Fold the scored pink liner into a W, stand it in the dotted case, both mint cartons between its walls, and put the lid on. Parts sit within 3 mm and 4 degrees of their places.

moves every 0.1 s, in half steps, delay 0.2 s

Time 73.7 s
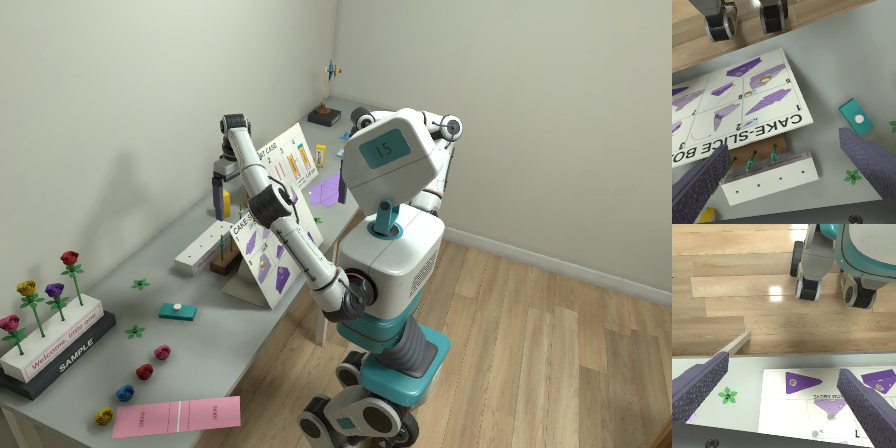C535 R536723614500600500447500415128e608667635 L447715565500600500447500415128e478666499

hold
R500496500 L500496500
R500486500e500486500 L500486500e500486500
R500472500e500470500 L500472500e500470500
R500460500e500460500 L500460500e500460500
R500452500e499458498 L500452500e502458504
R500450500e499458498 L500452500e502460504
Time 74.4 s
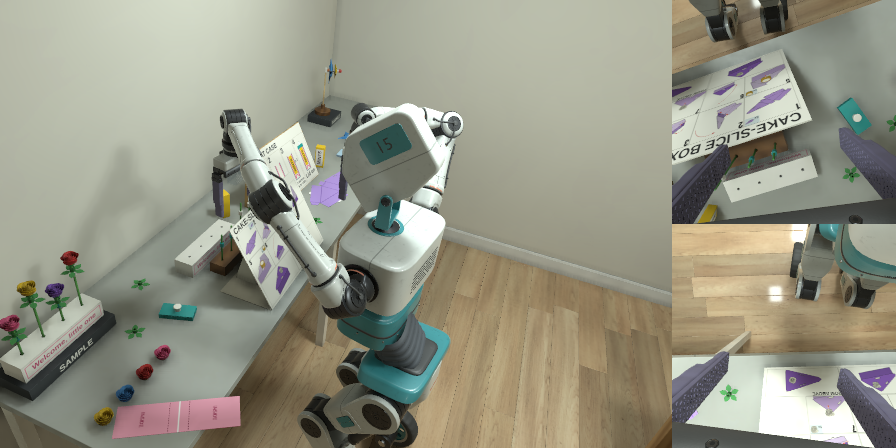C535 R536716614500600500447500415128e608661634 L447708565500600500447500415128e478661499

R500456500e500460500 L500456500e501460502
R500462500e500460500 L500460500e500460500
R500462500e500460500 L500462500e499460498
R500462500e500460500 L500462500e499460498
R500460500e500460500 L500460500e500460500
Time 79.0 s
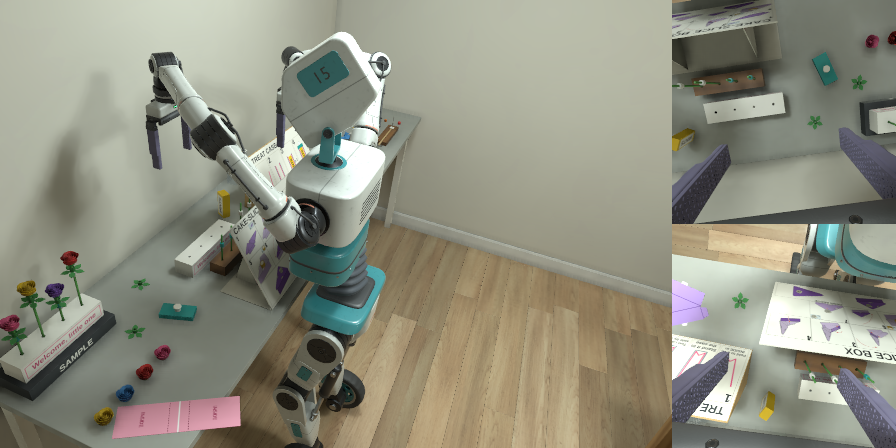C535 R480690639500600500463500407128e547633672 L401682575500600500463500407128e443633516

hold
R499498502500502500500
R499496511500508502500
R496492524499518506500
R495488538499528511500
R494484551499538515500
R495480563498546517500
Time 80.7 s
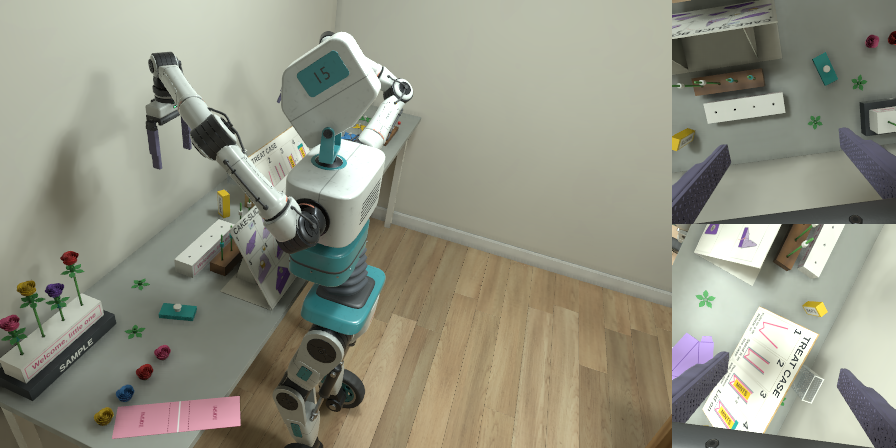C535 R483685692462592500410462521128e573664685 L401682575500600500463500407128e443633516

R488564575463574507500e482580529
R476570562463570501500e470572528
R465572550465564498500e460562528
R452566539468560496500e449558525
R443558526474556494500e440548523 Le500498498
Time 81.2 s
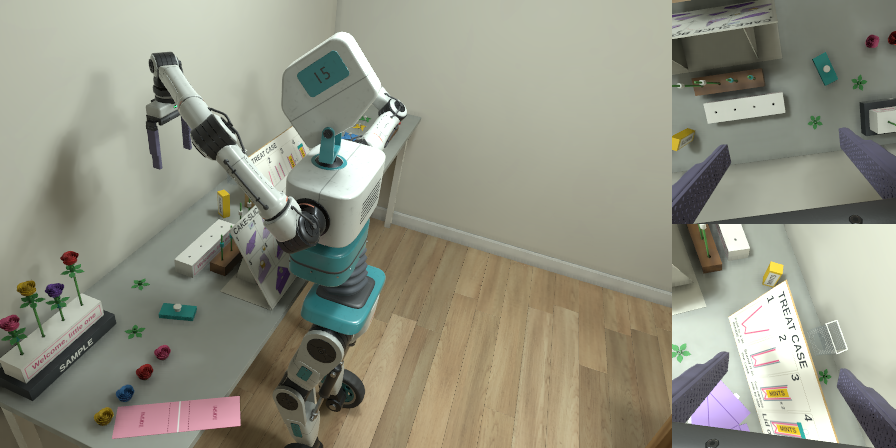C535 R479701712454589496450478584128e567684692 L401682575500600500463500407128e443633516

R436552518478552493500e435536520
R433540512484548492500e434522516 Le500500498
R434532506487544491500e435508514
R437520503492540492500e436502509
R443512502496536493500e442498506
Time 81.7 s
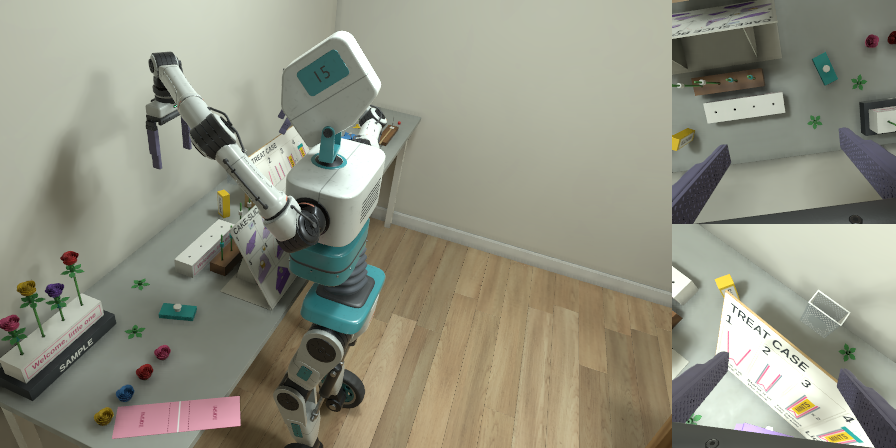C535 R461716718460591498500502600128e549693697 L401682575500600500463500407128e443633515

R447504501499532496500e445496503
R453498501501530498500e453492501
R461494501503526497500e459488500
R467492502503520497500e467486500
R475494500504514499500e475488500
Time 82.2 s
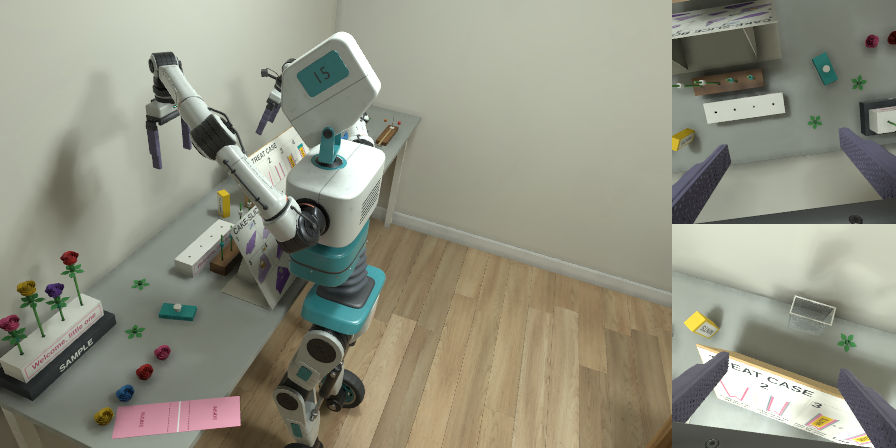C535 R448717718465593507528503596128e534691698 L401681575500600500463500407128e443632515

R482494500504510501500e485492499
R490496500502506501500e492494500 Le500500498
hold
R500500500500500500500
hold
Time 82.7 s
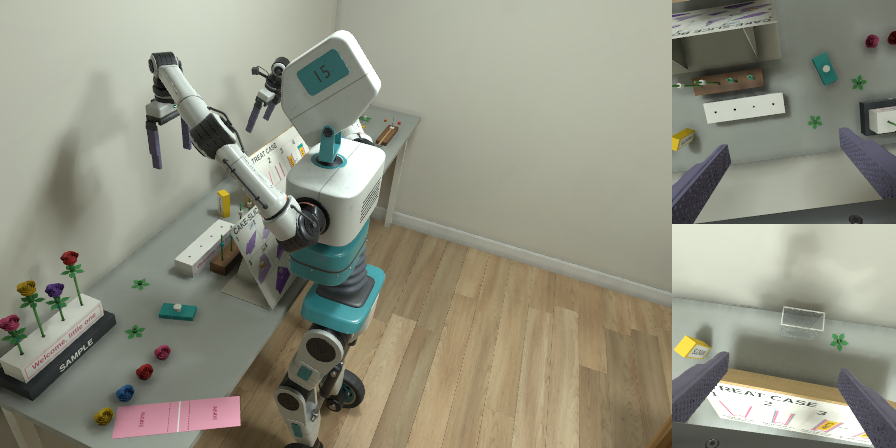C535 R443716718467593514538500592128e530689697 L401682575500600500463500407128e443632515

hold
R495508503500500500489
R488518509
R480532517
R471544526
R463558532
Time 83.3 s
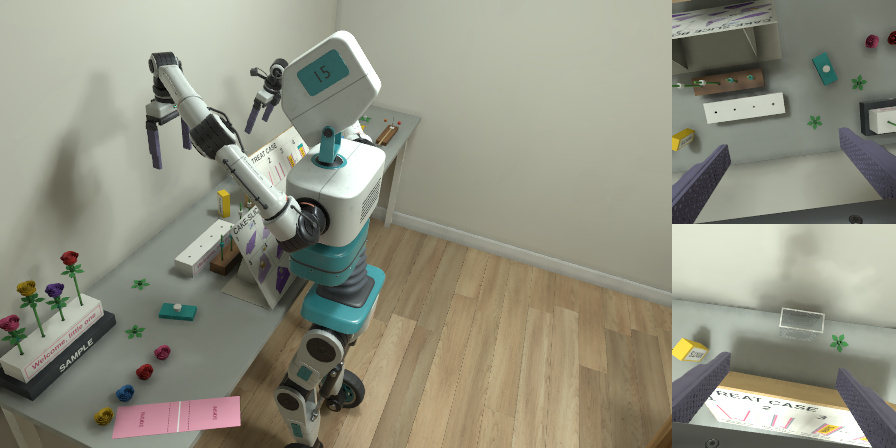C535 R439721721467593514538500592117e528690697 L401682575500600500463500407128e443632515

R456568538
R454572540
R452574541
R454574540
R456572538
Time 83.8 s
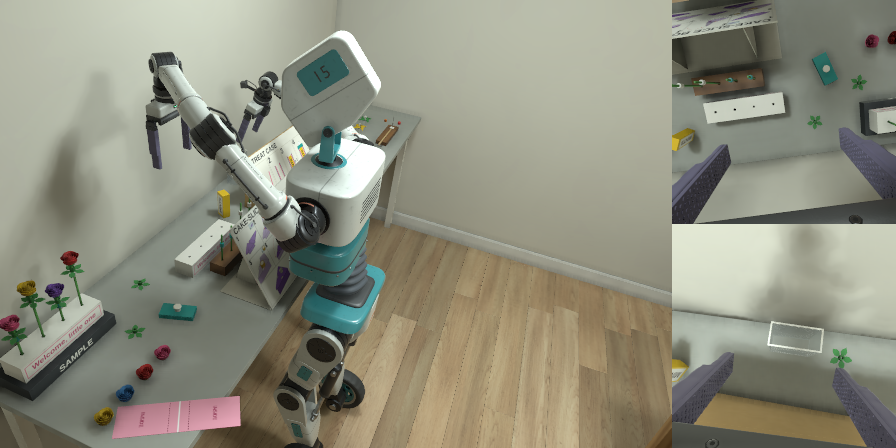C535 R427740731467594513538501592117e518695695 L401682575500600500463500407128e443632515

R464564531
R473552523
R482536517
R490524509
R497512503
